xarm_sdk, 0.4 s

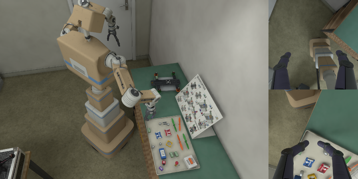R 34 -564 59, 0 0 -100, 96 -28 0, 23, tips 0 -20 146, 0 20 147. L 383 144 280, 0 0 -100, 0 -100 0, 126, tips 0 75 146, 0 -74 147. Base. Camera -632 -974 1293, 50 43 -75, 64 -77 -1
right.set_servo_cartesian([34.1, -563.7, 59.3, 179.9, -0.2, 73.9])
right.set_gripper_position(157)
right.move_thumb(0.0, -20.2, 146.3)
right.move_index(0.0, 19.7, 146.6)
left.set_servo_cartesian([383.0, 143.8, 279.8, -179.9, 0.0, 0.0])
left.set_gripper_position(850)
left.move_thumb(0.0, 74.5, 146.0)
left.move_index(0.0, -74.1, 146.5)
base.move(0.0, 0.0, 0.0)

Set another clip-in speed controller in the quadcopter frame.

right.set_servo_cartesian([-22.6, -594.8, 50.6, 179.9, 0.1, 54.7])
right.set_gripper_position(155)
right.move_thumb(0.0, -20.3, 146.3)
right.move_index(0.0, 19.4, 147.1)
left.set_servo_cartesian([383.1, 143.6, 279.6, -179.9, 0.1, 0.0])
base.move(0.1, 0.1, 0.0)
